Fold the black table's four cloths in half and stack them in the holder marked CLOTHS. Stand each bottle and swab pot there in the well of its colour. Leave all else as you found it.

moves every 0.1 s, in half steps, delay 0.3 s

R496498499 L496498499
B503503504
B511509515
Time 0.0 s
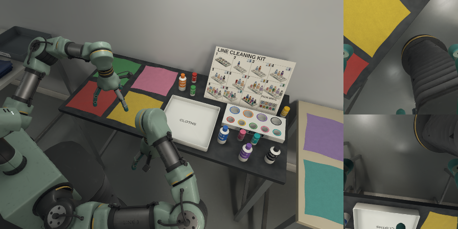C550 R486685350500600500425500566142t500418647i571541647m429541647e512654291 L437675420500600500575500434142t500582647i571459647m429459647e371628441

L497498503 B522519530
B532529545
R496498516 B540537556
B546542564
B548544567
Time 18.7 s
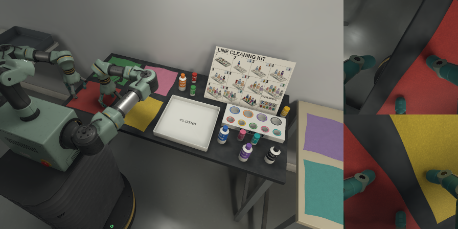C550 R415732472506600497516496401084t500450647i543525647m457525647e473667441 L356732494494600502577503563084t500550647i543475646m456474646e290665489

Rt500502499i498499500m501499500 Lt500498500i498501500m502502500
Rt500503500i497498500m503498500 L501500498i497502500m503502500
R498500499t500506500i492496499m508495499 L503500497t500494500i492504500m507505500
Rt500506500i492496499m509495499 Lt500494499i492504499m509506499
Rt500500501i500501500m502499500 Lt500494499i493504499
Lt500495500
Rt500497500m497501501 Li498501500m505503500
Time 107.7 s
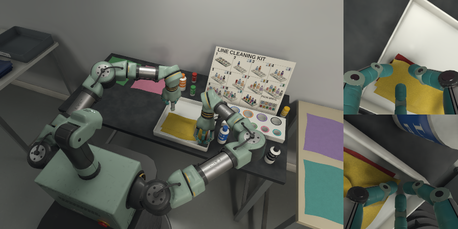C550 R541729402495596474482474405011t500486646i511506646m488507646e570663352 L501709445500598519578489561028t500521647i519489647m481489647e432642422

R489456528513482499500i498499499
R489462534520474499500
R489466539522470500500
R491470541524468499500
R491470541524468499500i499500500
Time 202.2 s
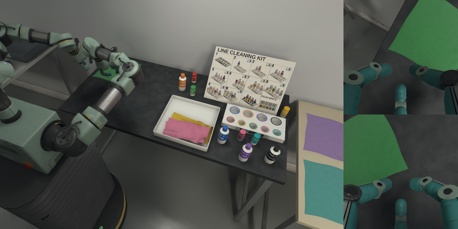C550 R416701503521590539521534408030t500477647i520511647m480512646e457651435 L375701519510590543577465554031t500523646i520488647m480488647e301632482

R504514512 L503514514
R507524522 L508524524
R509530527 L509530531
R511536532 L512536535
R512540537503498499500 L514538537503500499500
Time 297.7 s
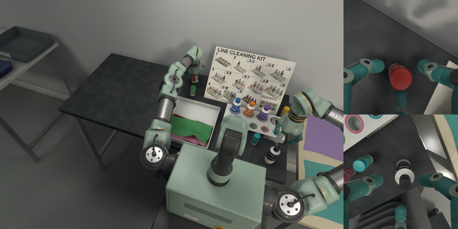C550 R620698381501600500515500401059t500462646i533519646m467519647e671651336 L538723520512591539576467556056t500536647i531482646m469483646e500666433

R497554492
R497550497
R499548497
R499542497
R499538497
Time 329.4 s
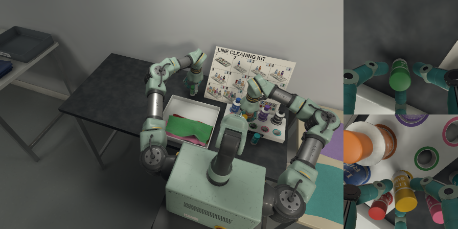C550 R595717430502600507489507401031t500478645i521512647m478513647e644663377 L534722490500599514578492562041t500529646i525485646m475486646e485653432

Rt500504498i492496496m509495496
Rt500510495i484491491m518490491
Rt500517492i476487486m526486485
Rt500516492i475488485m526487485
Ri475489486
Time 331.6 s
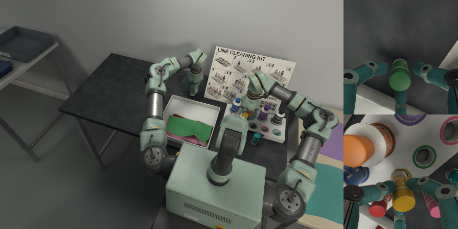C550 R596716430500600498488498401023t500482645i519508646m481509646e643662378 L534722490500599514578492562041t500529646i525485646m475486646e485653432

R500494500485500505500
R500494500488500504500
hold
hold
hold
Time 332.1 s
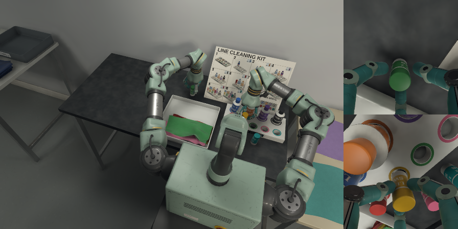C550 R596715431495599487489487401023t500483645i518508646m481509646e639661380 L534722490500599514578492562041t500529646i525485646m475486646e485653432

hold
R500500496
hold
R500502496497500501500
R499502497
R499502497
R499502497
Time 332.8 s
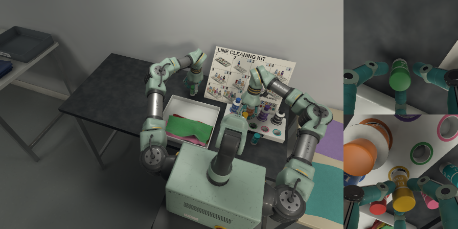C550 R596715431495599485489485402023t500483645i518508646m481509646e638661381 L534722490500599514578492562041t500529646i525485646m475486646e484653432

hold
hold
Rt500514493i474491485m526489485
hold
hold
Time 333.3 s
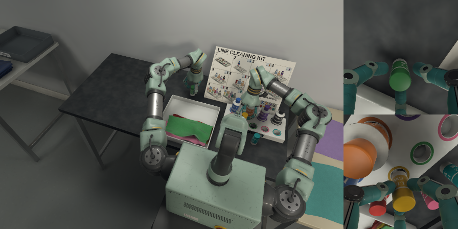C550 R595716431494599484489483402023t500483645i518508646m481509646e638661381 L534722490500599514578492562041t500529646i525485646m475486646e485653432

R501500496
R501504496
R501506496
R499508497
R499506497
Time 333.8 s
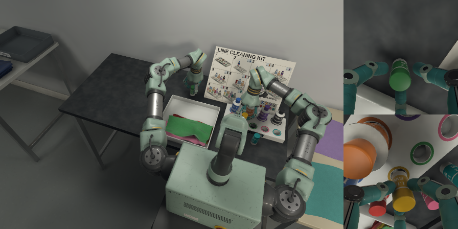C550 R595716431494599484489483402023t500483645i518509646m481509646e638661381 L534722490500599514578492562041t500529646i525485646m475486646e485653432

R499506497
R501504498502500501500
hold
hold
hold
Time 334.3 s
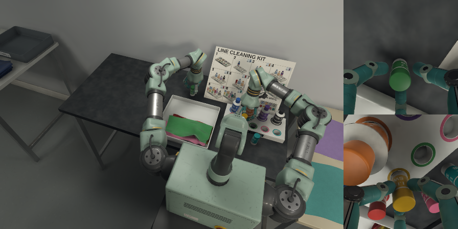C550 R595718431494599484489483402023t500483645i518509646m481509646e638662381 L534722490500599514578492562041t500529646i525485646m475486646e485653432

R499500497
R499504497
R499510497m526490485
R500512496
R500514496
R501514496
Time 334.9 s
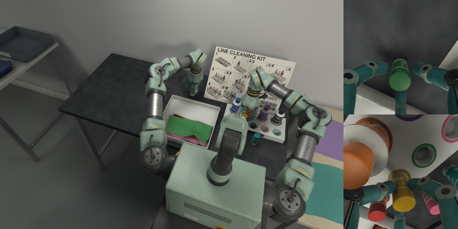C550 R596719431494599485489484402023t500483645i518509646m481509646e638663381 L534722490500599514578492562041t500529646i525485646m475486646e485653432

R501512498
R501510498
hold
hold
hold
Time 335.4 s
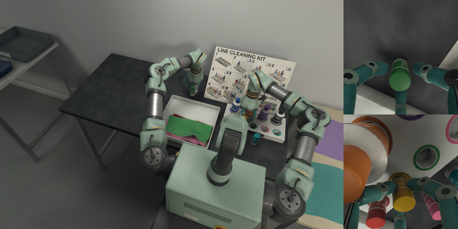C550 R596722431494599485489484402023t500483645i518509646m481509646e639665381 L534722490500599514578492562041t500529646i525485646m475486646e485653432

hold
Rt500507497i486495494m514495494
Rt500499500i499500500m501500500
Rt500498500i501501500m499501500
Rt500497500i502501500m498501500
Rt500497500i503502500m497502500
Rt500494501i505503500m495503500
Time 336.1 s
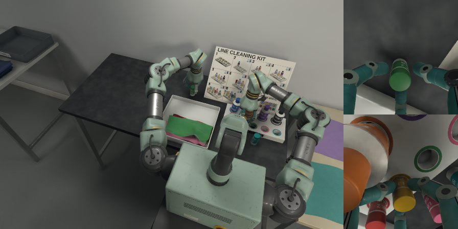C550 R596723431494599485489484402024t500482645i519509646m480510647e639666381 L534722490500599514578492562041t500529646i525485646m475486646e485653432

Rt500493501i504504500m496503500
Rt500494501
Rt500496501
Rm500501500
R500498496
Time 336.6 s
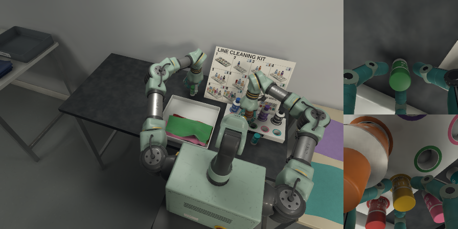C550 R596723431494599485489484402036t500476645i524512646m475513647e639666381 L534722490500599514578492562041t500529646i525485646m475486646e485653432

R501498492t500499500
R500490489503500499500
R500478489505498498500
R499464491510494495500
R498456493513492494500
R497454490515488495500
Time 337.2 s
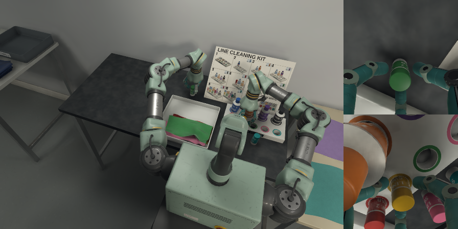C550 R596723430494599485489484402041t500471646i525514647m475514647e639666381 L534722490500599514578492562041t500529646i525485646m475486646e485653432

R495456485515484495500
R495464479514480497500
R494474472512474496500
R494484466510468497500
R491490462510464497500
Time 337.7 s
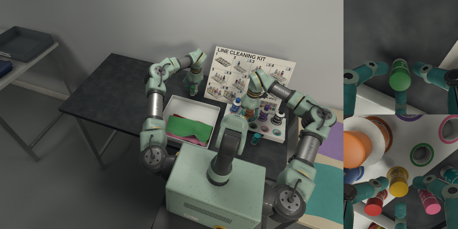C550 R595716429498600492494492400041t500471646i525514647m475514647e641661379 L534722490500599514578492562041t500529646i525485646m475486646e485653432

R490494460510462497500
R490496458510462495500
R490496458508462497500
R490498460508462497500
R491500462505462498500
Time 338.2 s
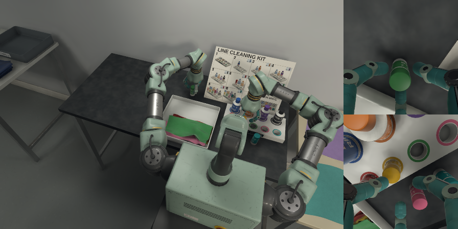C550 R594712423501600500515500401041t500471646i525514647m475514647e645658375 L534722490500599514578492562041t500529646i525485646m475486646e485653432

R492502465503462497500
R494504466501464496500e509506493
R493506467501466496500
R495506468501468496500
R494504472501470496500
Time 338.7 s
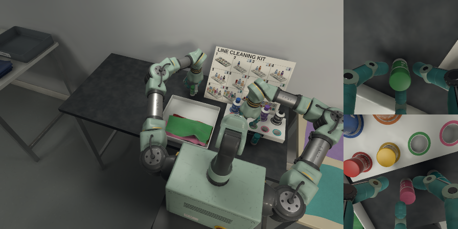C550 R592712416502600506540504408041t500471646i525514647m475514647e648657372 L534722490500599514578492562041t500529646i525485646m475486646e485653432

R495502474501472498500
R494502476501476498500
R496502481501480498500
hold
R498500493
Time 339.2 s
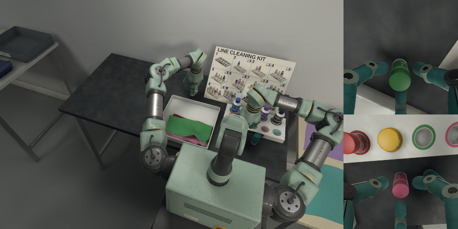C550 R591714411504600507559504419041t500471646i525514647m475514647e649657371 L534722490500599514578492562041t500529646i525485646m475486646e485653432

hold
hold
hold
R499502497
R499508497 L501498498
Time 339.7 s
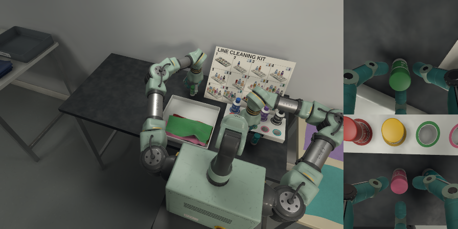C550 R591714409504600508565503424041t500471646i525514647m475514647e650657370 L534722490500599514578492562041t500529646i525485646m475486646e485653432

R499516497 L501500498
R498522499 L501502498
R498526499 L499504497
R498528499
R499528497 L499502497
R499526497 L500502496
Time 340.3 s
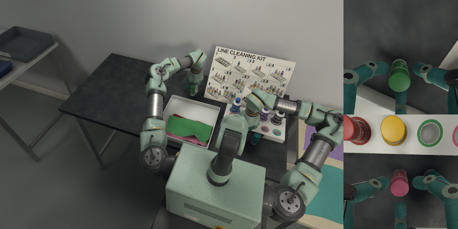C550 R590717409504600508565503424041t500471646i525514647m475514647e650658371 L534723491500599514578492562041t500529646i525485646m475486646e485653432

R499524497 L500502496
R499520497 L500502496
hold
hold
R501500498
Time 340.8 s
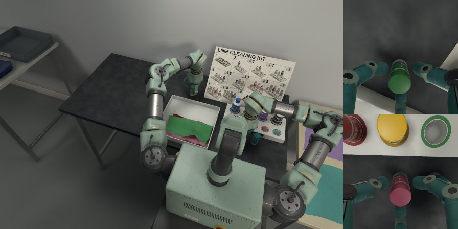C550 R590723409504600508565503424041t500471646i525514647m475514647e650662372 L534724490500599514578492562041t500529646i525485646m475486646e485654432

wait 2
Rt500508500i493496500m508496500 Lt500492500i494504500m506504500
Rt500511500i490495500m511494500 Lt500488500i490506500m509505500
Rt500506500i495498500m505497499 Lm509505500
Rt500505498i492496497m508495496 Lt500495498i494504498m506503498
Rt500510495i486492493m515491492 Lt500490494i486508492m514508492
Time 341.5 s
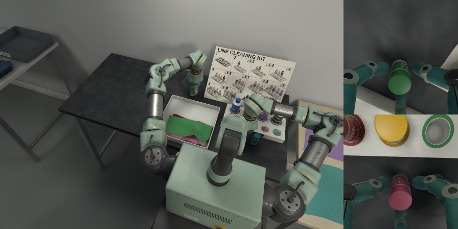C550 R590724409504600508565503424039t500472646i524514647m476514647e650663372 L534724490500599514578492562040t500527647i524486646m476486646e485654432

Rt500516492i479488488m522487487 Lt500483490i477513485m522513486
Rm521488488 Lt500482491i477513486m523513486
Rt500512495i485492492m516491492 Lt500483492m522512487
Lt500484492
hold
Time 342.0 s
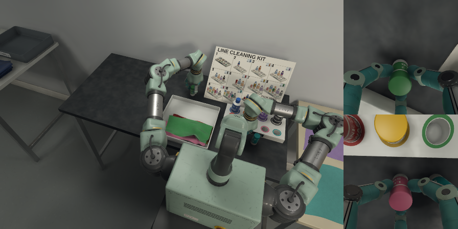C550 R590724409504600508565503424024t500479646i517510646m482510646e650663372 L534724490500599514578492562024t500519645i518490646m482490646e485654432

Rm516490492
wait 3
R499484497 L499486497
R499470497 L500474496
R499454497 L500462494
R501446498 L501456487
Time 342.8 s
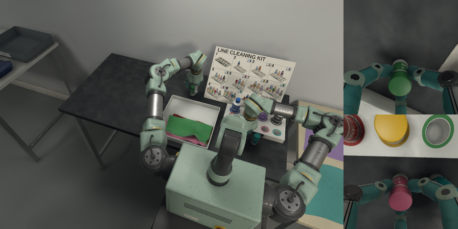C550 R590724409504600508565503424024t500479646i517509646m482510646e650663372 L534724490500599514578492562024t500519645i518490646m482490646e485654432

R503438499 L502454484
R504434500500502500500 L502454477497504501500
R510430497497504501500 L503454471497506501500
R516432498497506501500 L505454465496508500500
R530440494497508501500 L505454459496508500500
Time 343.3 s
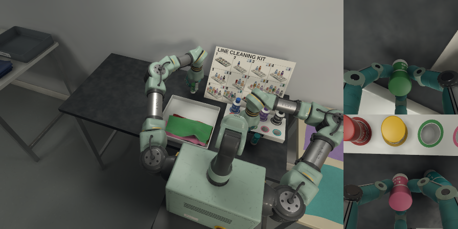C550 R590715409504600508565504424024t500479646i517509646m482510646e650658371 L534717489500599514578492562024t500519645i518490646m482490646e484651431

R545452489498510499500 L507454453496510500500
R560466482498512499500 L511458449496510500500
R572480478498512499500 L516460446496512500500
R582490476500512500500 L522468442498512499500
R585494473500512500500i486491492m515489491 L530474439498514499500
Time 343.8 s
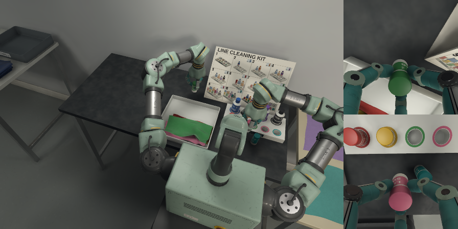C550 R595704408504600506562503421024t500479646i517509646m482510646e651650367 L535709482500599511582494558024t500519645i518490646m482490646e482645429

R588498472500512500500 L535482436500516500500
R587498473501512498500 L540486434500518500500
R587502473501512498500 L543488433500518500500
R585506475501510498500 L544490431500518500500
R583510474498510499500 L544490431498518499500
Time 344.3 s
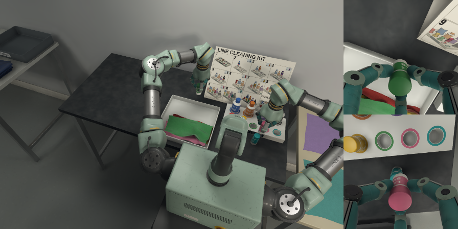C550 R611703404504600505555502417024t500479646i517509646m482509646e660650356 L540704471501599510586494550024t500519645i518490646m482490646e480639427

R580512475500508500500 L544490429498518499500
R578512476500508500500 L547490428498518499500
R574510479500506500500 L547490428500518500500
R572510480501506498500 L550490431500520500500
R567510481501506498500 L551490434500520500500
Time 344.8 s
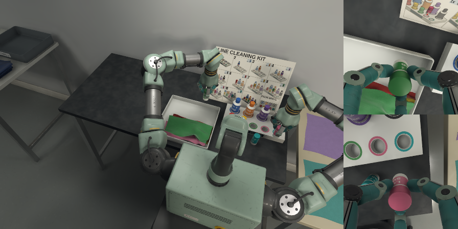C550 R628705399505600505549502413024t500479646i517509646m482509646e668652343 L549702458502600510592494539024t500519645i518490646m482490646e482637426

R563510481501506498500 L557492440500520500500
R556508483500506500500 L562494444500520500500
R551506485500506500500 L566494450500520500500
R544504487 L569496454498520499500
R530502490t500513494i487491493m515490492 L570496456499518497500
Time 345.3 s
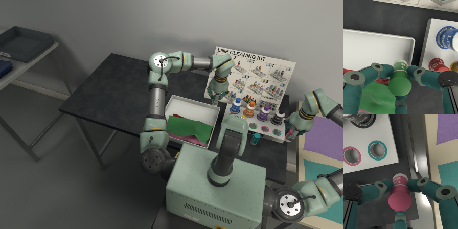C550 R642707396505600505546502411024t500479646i517509646m482509646e673655332 L560701446503599510596494527024t500519645i518490646m482490646e488634425

L570496456501518498500
L571496459501518498500
L571496461500518500500
L571498465500518500500
L570498467500516500500
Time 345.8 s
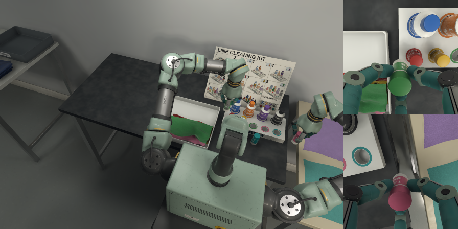C550 R649708394505600505544503410024t500479646i517509646m482509646e675656327 L574701437505599509599494514024t500519645i518490646m482490646e500634424

L569500471501514498500
L568500473501512498500
L566500474501512498500
L565500476501512498500
L562502477501512498500i477511486m523512486
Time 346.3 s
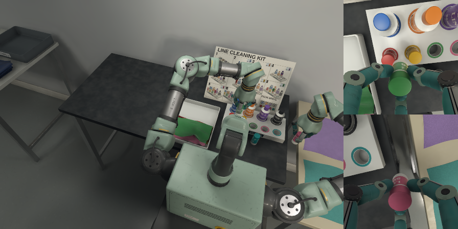C550 R649708394505600505544502410024t500479646i517509646m482509646e675656327 L588701431505600508600494503024t500519645i518490646m482490646e513634421

L560506478501510498500
L555512480500508500500
Rm514489492 L549518484500508500500
L539524487
L530530490
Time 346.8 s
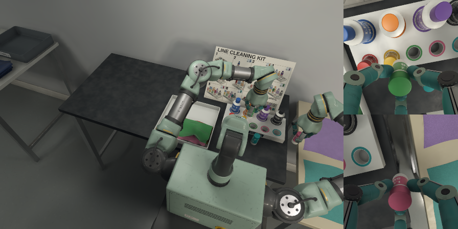C550 R649708394505600505544502410024t500479646i517509646m482509646e675656327 L601702427506599508600494496024t500519645i518490646m482490646e526637416

L520532493501502498500
L514536492
L506536496
L501534496
L499524497
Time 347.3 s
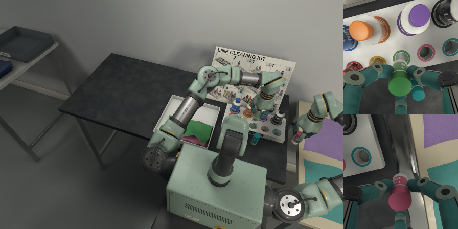C550 R649708394505600505544502410024t500479646i517509646m482509646e675656327 L609707424507599508600494492024t500519645i518490646m482490646e534641414

hold
hold
hold
hold
hold
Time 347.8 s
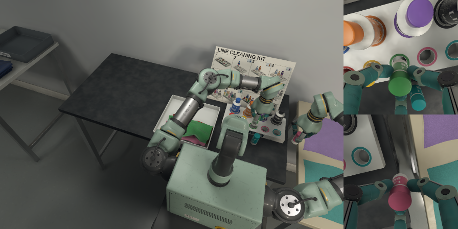C550 R649708394505600505544502410024t500479646i517509646m482509646e675656327 L610713424507599508600494492024t500519645i518490646m482490646e535645415

hold
R496496500 L494498500
hold
Lt500485493i478512487
hold
Rt499514493 L496496499
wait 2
L498500499
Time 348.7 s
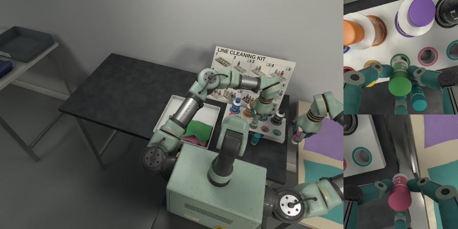C550 R649708394505600505544502410024t500479646i517509646m482509646e675656327 L609713424507599508599494492024t500519645i518490646m482490646e535645415

L498504499
L498510499
L498512499
L497512497
L497510497
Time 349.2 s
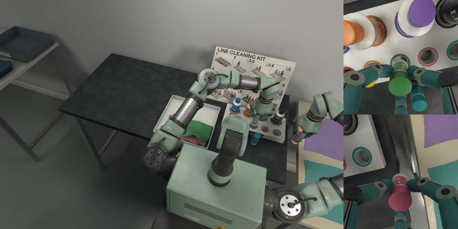C550 R649708394505600505544502410024t500479646i517509646m482509646e675656327 L609713424507599508599494492024t500519645i518490646m482490646e535645415

L497506497499500502500
hold
hold
hold
hold
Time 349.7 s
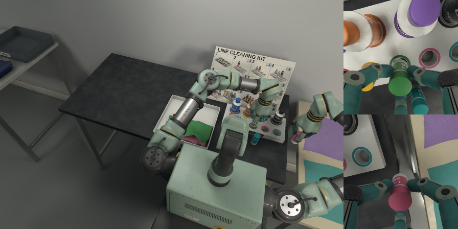C550 R649708394505600505544502410024t500479646i517509646m482509646e675656327 L609716424507599508600494492024t500519645i518490646m482490646e535646415

L496500499501500498500
L496502499
L496506499
L498506499
L498506499
L498506499
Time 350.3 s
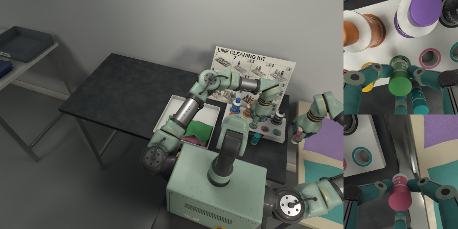C550 R649708394505600505544502410024t500479646i517509646m482509646e675656327 L609717424507600508600494492024t500519645i518490646m482490646e535647415

hold
hold
hold
L496498499
hold
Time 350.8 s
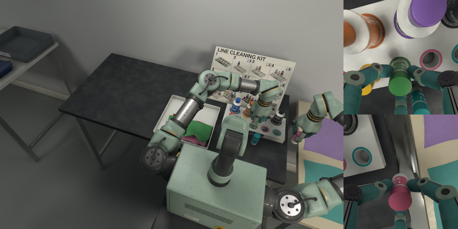C550 R649708394505600505544502410024t500479646i517509646m482509646e675656327 L609718424507599508600494492024t500519645i518490646m482490646e535648416

Rt499514493i488492493
hold
L496500499
L496504499
L496510499
L496514499
L498516499
L498516499
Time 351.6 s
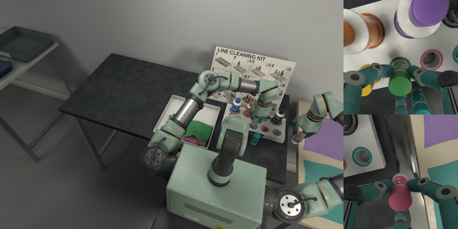C550 R649708394505600505544502410024t500479645i517509646m482509646e675656327 L609719424507599508600494492024t500519645i518490646m482490646e535648416

L497514497
L497510497
L497506497
hold
hold
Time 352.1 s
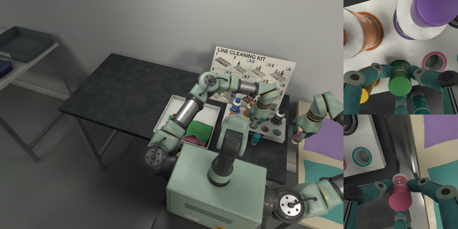C550 R649708394505600505544502410024t500479645i517509645m482509646e675656327 L609722424507599508600494492024t500519645i518490646m482490646e536650416

hold
Lt500492497i488506494m513506494
Lt500501500i499500500m501500500
Lt500502500i501499500m499499500
Lt500503500i502499500m498499500
Lt500503500i503498500m497498500
Lt500506500i505497500m495497500
Lt500506500m495497500
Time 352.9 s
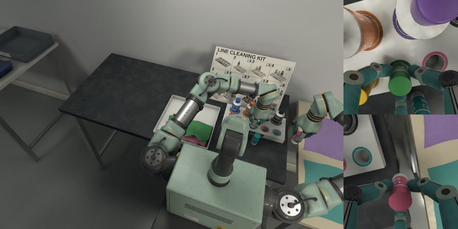C550 R649708394505600505544502410024t500479645i517509645m482509646e675656327 L609723424507599508600494492027t500521646i519489646m481490646e536651416

hold
Lt500503501m498499501
hold
hold
Rt499515493i489491494
